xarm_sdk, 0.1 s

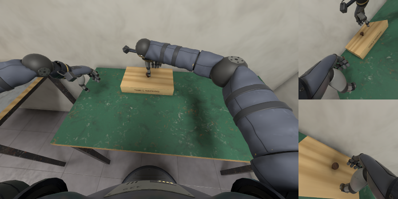R 675 -13 145, 3 -8 -100, 94 -33 6, 63, tips 15 7 124, 21 86 126, 4 86 125, -13 86 121, -28 89 109. L 531 291 162, 8 -4 -100, -90 43 -9, 54, tips 15 -12 125, 21 -81 125, 4 -82 125, -13 -82 121, -28 -84 109. Base. Head 0 52. Camera 126 1 561, 61 0 -79, 0 -100 0
right.set_servo_cartesian([675.0, -13.4, 145.1, 176.8, 3.5, 70.7])
right.set_gripper_position(561)
right.move_thumb(14.8, 7.5, 124.3)
right.move_index(21.2, 85.7, 125.5)
right.move_middle(3.9, 85.9, 125.3)
right.move_ring(-12.7, 86.2, 121.2)
right.move_little(-27.9, 88.8, 109.3)
left.set_servo_cartesian([531.3, 291.1, 162.3, -175.1, -0.1, -115.9])
left.set_gripper_position(482)
left.move_thumb(15.1, -12.0, 124.6)
left.move_index(21.1, -81.2, 125.1)
left.move_middle(3.9, -81.5, 125.3)
left.move_ring(-12.8, -82.2, 121.5)
left.move_little(-27.8, -83.9, 109.1)
base.move(0.0, 0.0, 0.0)
head.move(0.1, 52.1)

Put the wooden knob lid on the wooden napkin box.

right.set_servo_cartesian([634.9, -40.9, 168.4, 176.3, 1.9, 73.8])
right.set_gripper_position(562)
right.move_thumb(14.7, 7.7, 124.5)
right.move_index(21.0, 86.2, 125.4)
right.move_middle(4.0, 86.3, 125.2)
right.move_little(-27.9, 88.1, 109.3)
left.set_servo_cartesian([530.9, 290.6, 161.6, -175.1, 0.0, -115.9])
left.set_gripper_position(483)
left.move_thumb(15.1, -11.9, 124.6)
left.move_index(21.0, -81.4, 125.1)
left.move_ring(-12.7, -82.1, 121.4)
left.move_little(-27.6, -83.5, 109.1)
